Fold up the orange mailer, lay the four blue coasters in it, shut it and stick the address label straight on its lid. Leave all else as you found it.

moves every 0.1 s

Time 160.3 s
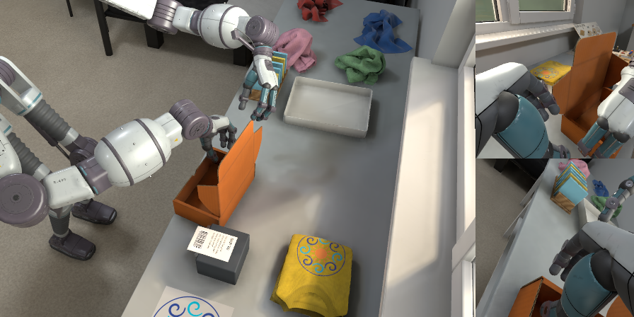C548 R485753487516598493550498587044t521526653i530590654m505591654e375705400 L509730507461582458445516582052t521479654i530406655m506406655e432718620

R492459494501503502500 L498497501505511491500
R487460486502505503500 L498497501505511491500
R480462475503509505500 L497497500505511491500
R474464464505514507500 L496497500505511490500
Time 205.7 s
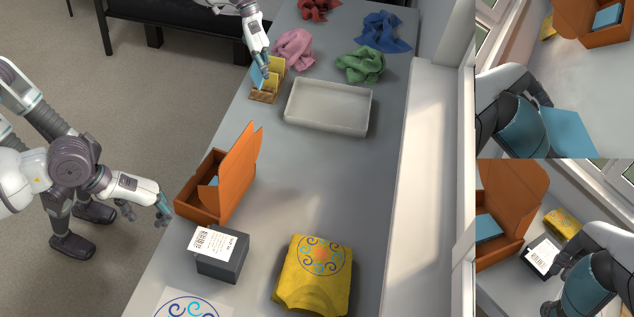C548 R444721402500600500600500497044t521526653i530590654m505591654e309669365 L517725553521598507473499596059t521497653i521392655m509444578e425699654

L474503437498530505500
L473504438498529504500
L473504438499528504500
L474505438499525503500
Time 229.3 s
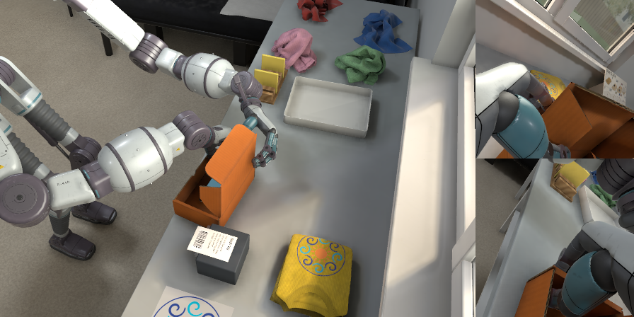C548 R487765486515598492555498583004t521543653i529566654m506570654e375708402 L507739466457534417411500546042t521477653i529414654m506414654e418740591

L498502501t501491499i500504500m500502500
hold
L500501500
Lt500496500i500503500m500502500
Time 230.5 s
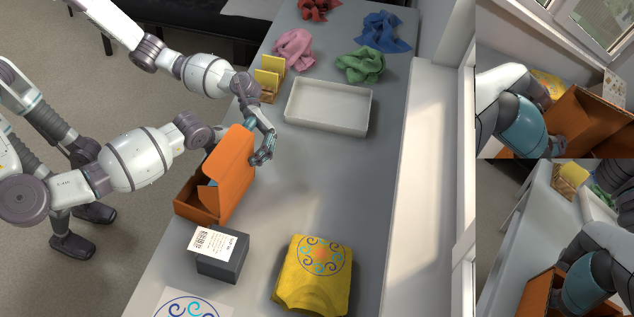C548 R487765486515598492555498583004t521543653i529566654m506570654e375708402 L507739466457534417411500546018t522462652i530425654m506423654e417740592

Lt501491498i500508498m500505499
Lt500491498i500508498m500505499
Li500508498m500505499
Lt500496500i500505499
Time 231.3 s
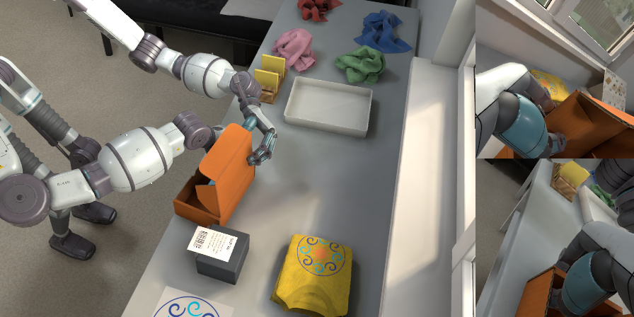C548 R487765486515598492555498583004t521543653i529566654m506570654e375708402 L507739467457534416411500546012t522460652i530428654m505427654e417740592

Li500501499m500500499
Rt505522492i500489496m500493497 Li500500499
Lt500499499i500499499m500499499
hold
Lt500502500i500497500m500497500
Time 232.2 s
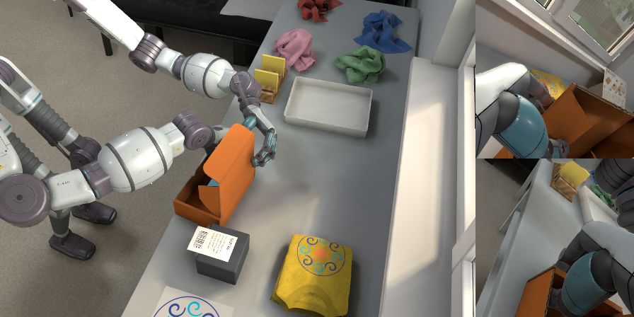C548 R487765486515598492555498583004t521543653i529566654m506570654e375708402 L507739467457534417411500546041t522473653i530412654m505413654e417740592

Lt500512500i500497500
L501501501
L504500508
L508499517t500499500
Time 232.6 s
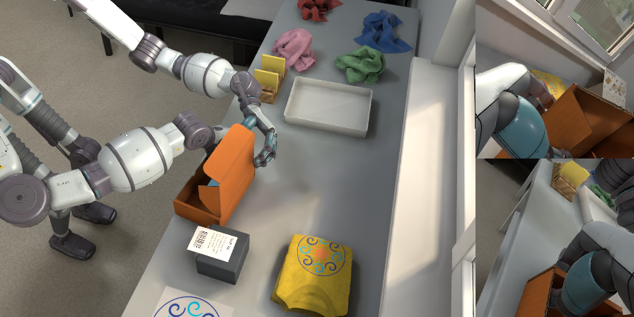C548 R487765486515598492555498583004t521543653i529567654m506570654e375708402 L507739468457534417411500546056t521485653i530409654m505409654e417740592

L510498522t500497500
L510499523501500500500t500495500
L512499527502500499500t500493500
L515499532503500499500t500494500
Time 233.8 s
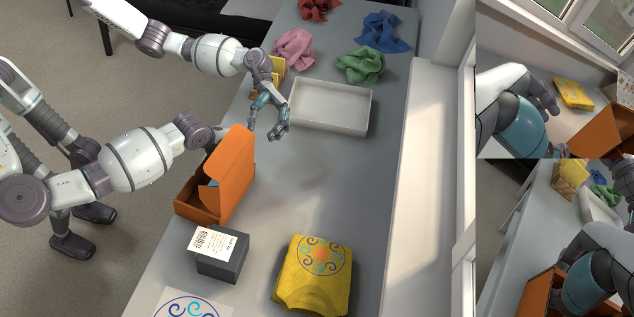C548 R487765486515598492555498583004t521543653i529566654m506570654e375707402 L518738492458541419411500546046t522475653i530409654m505409654e421734606

L502501499
hold
hold
L500501500
hold
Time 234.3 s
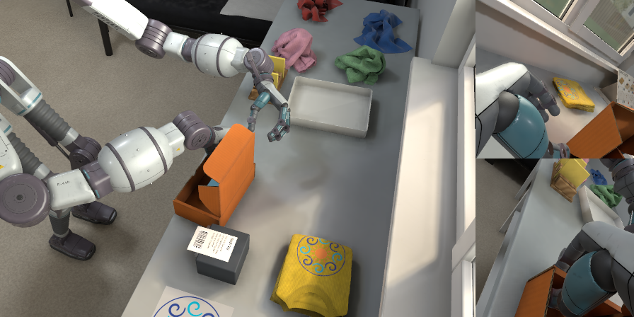C548 R487765486515598492555498583004t521543653i529566654m506570654e375707402 L519738492458541419411500546046t522475653i530409654m505409654e421734606

Rt503517495i500491497m500494498 L501501500500500502500i500501500m500502500
R500503500t501506498i500497499m500498499 L504502499502497508500t500496500i500504500m500505500
R500502500t500499500i500501500m500501500 L506503498505494514500
R500501500 L506503499506493518500i500504500m500505500
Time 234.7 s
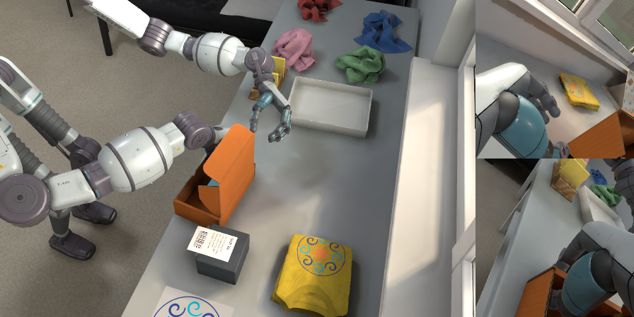C548 R487765486515598492555498583007t521541653i529568654m506571654e375707402 L520739492457538418410486541039t522472653i530412654m505413654e423733606

Ri500501500m500501500 L506503499506493519500t500497500i500504500m500504500
Rt501500500i500501500m500501500 L506503498506493518500t500497500i500504500
R500498500t501497500i500503500m500503500 L505503497506493518500t500497500
R499484500t501493500i500510500m500508500e503491495 L504504496506493518500t500499500i500500501
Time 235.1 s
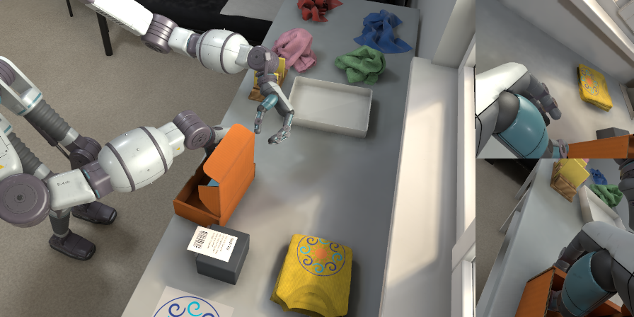C548 R487764486515599492555498583012t521540653i529570654m506573654e375707402 L522740491456533417414458529032t522469653i530416654m505416654e427729606

R498468501t501489500i500514500m500510500e504485492 L504504494506493518500t500493499i500504499m501503499
R497459501t500489500i500515500m500511500e504483491 L503506491507494518500t500498500i500501500m501500500
R496458501501502501500t500489500i501513500m500511500e504484492 L501507488507494518500t500497500i500503500m500501500
R495456499501506502500t500491500i501510500m500510500 L499509484507495519500t499502501i500498501m500499501
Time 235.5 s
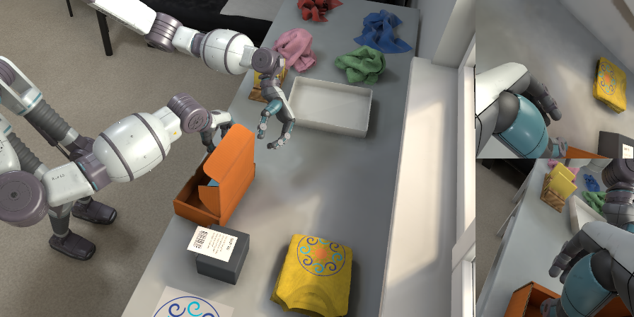C548 R485747487515599492557498582040t522527653i530588654m506587654e376701398 L523742486455528415427434517028t522466653i530418655m506417654e432725602

R494454497502511502500t500495500 L499509481506495519500i500499500
R491452495504519503500 L498509479507495519500
R490449492505525505500 L498510479507495518500
R489447491505529506500 L498509479507495518500
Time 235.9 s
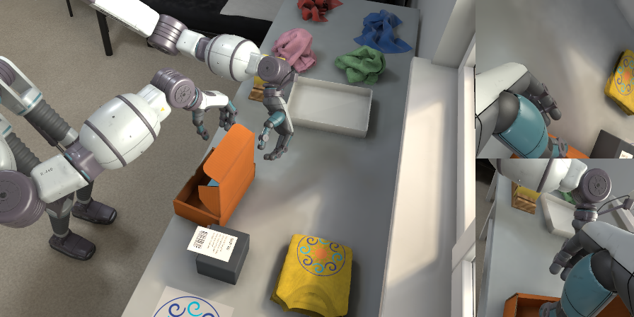C548 R481726484507600495579498562048t521523653i530592654m506592654e376696394 L522746478454523414447415506030t521468654i530417654m506417655e437722592

R490449490505531505500 L497511479506495519500
R496454486505533504500e506486496 L497510479506496518500
R503462482504535503500e510486500 L496511479506496517500
R512471479502535502500 L496508480505497513500
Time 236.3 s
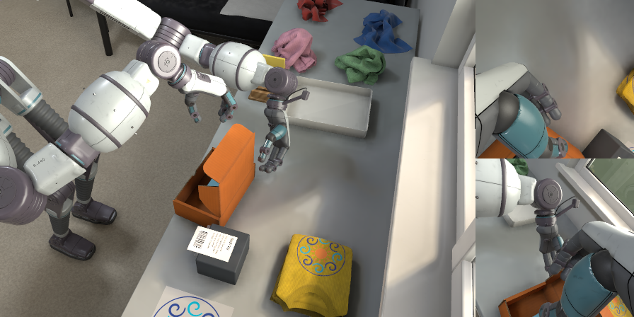C548 R480708478501600501599499517048t521523653i530592654m506592654e378690393 L521750469454518413471404496030t521468654i530417654m506417655e441718581

R519477477500535501500 L494508482504498508500
R524484475499535502500 L492507484502499504500
R528487474499535502500 L491506485
R532493474500529505500 L491506486e498503496
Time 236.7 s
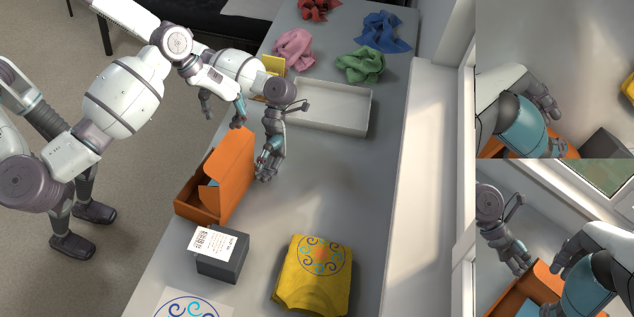C548 R490701467498600502595502467048t521523653i530592654m506592654e386687398 L518753462454517413477403493030t521468654i530417654m506417655e441717574

R534500475502521508500e526488519 L490506486
R535509478504512512500e523489518 L491506486
R532514482505505513500e521491517 L491505486
R520512490503501508500 L494504492
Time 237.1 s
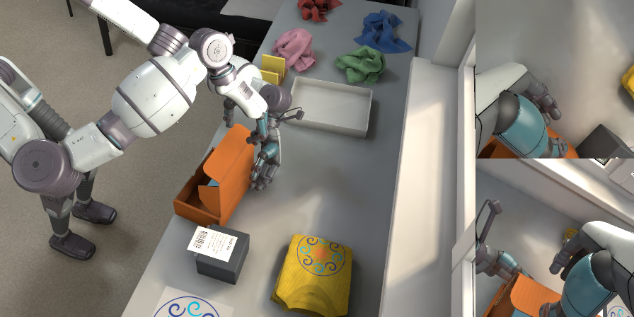C548 R503705459482598510586521454048t521523653i530592654m506592654e397683406 L513755456454517413476403493030t521468654i530417654m506417655e440718572

R508505497501499502500 L498501498
R500500500
hold
hold
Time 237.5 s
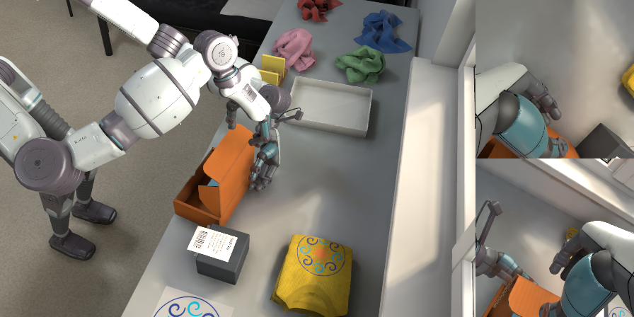C548 R503705458482598510587521455048t521523653i530592654m506592654e397683406 L513755456454517413476403493030t521468654i530417654m506417655e440719572

hold
R502502500
hold
hold
R500500500
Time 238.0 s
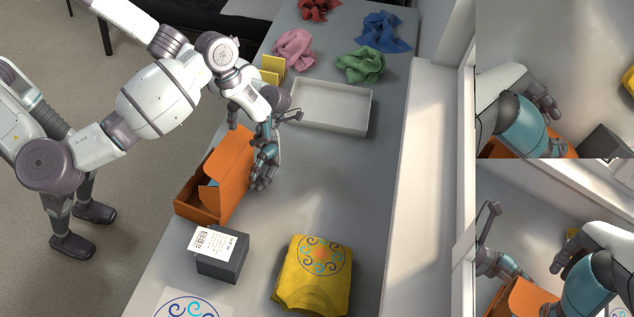C548 R504705458482598510587521455048t521523653i530592654m506592654e398683407 L513755456454517413476403493030t521468654i530417654m506417655e440719572

hold
hold
R498507501502500505500 L498500501500499500500
R496513503505500510500 L497500502
R496517503506500512500 L496500502500499500500
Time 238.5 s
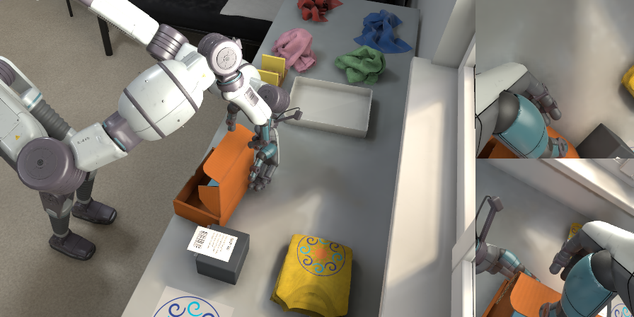C548 R503708459475596513585528456048t521523653i530592654m506592654e399684408 L513755457455518412476403493030t521468654i530417654m506417655e439720573

R496516503506499512500 L497499502
R495516502506499512500 L497500501
R495516503506500512500
R495516503506500512500t500501500
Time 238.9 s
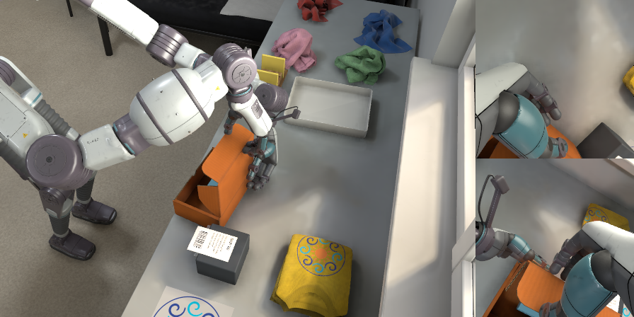C548 R500715460459589521579546460049t521523653i530592654m506592654e401685412 L512755457456518412476403493030t521468654i530417654m506417655e438721575

R495516503505499510500e504496504
R492513504501499502500e494494490
R487509505496500492500m500500501e484500480
R484509507493500487500t501510499i500497500m500499500
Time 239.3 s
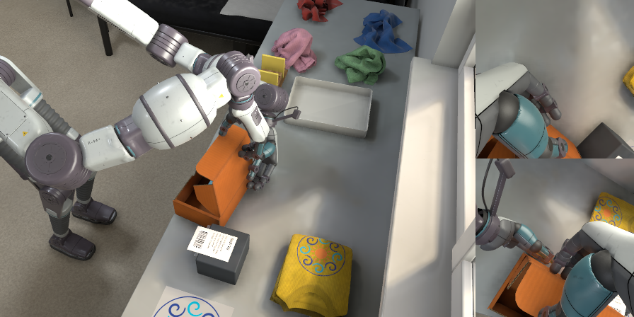C548 R497719462456587522578549461054t521519653i530592654m506593654e400684410 L512755457456517412477403493030t521468654i530417654m506417655e438720574

R484508508493500486500t501510499i500496500m500498500 L500499500500499500500
R485507508494500486500
R484507507494500487500i500496500m500498500
R485508507494500487500t500504500m500498500
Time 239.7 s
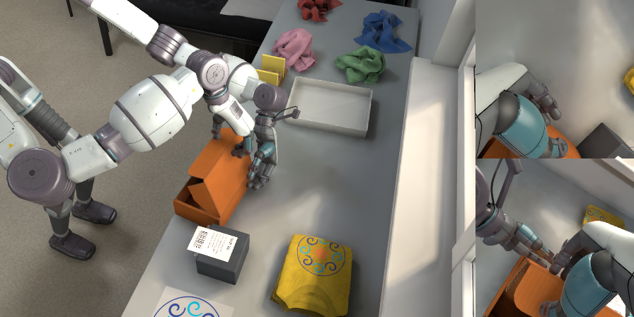C548 R491722465474596513586529457045t522526653i530590655m506592654e391689403 L512755457456517412477403493030t521468654i530417654m506417655e438721575

R486509507494500488500t500504500
R487510507494500489500t500503500
R488510506494500489500t500501500i500499500
R490510505495500489500
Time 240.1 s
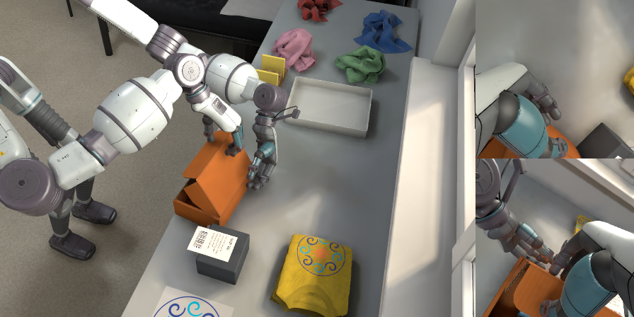C548 R487725467491599505589510455042t522527653i530589655m506590654e385693400 L512755457456517412477403493030t521468654i530417654m506417655e438721575

R492511504495500490500t500499500i500501500
R494512503495500491500m500501500
R495513503495499491500
R496512502496500492500e489513500
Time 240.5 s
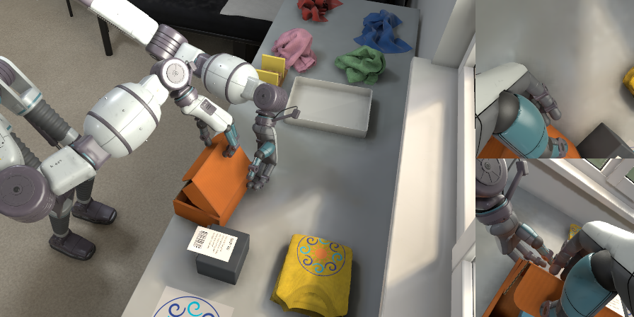C548 R485729468505600498589495455044t522526653i530590655m506591654e380697398 L512755457456517412477403493030t521468654i530417654m506417655e438721575

R497512501497500494500
R498513501498500495500
R498513501497500494500
R496514501496500493500
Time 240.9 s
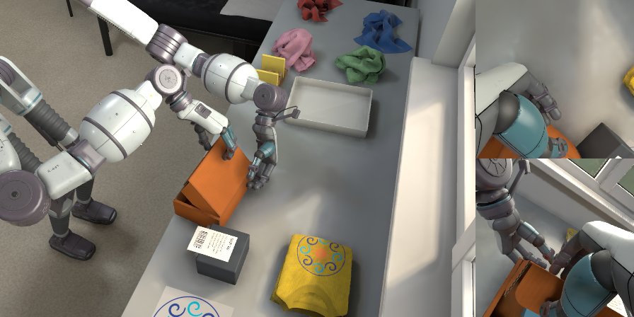C548 R484734469513599494588486455045t522525653i530590655m506591654e377701398 L512755457456517412477403493030t521468654i530417654m506417655e438721575

R495514502496500492500
R494514502496500491500
R494515503496499491500
R493517503494499489500t500501500
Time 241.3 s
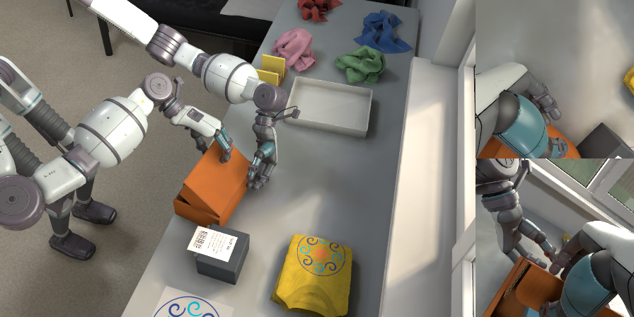C548 R482739470524596488586473456046t522524653i530590655m506591654e372706398 L512755457456517412477403493030t521468654i530417654m506417655e438721575

R492519504493500487500e487513500
R492519504494500488500
R493516503496500491500
R495514502498500495500
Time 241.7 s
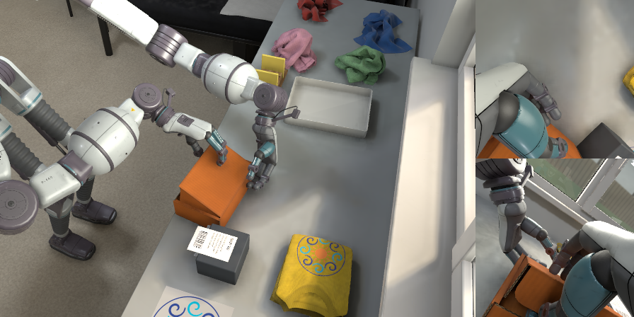C548 R480745471539590481580457459049t522522653i530591655m506592654e367711399 L512755457456517412477403493030t521468654i530417654m506417655e438721575

R496511502500500499500
R495505505501500503500
R492501508503499506500
R489498511504499507500
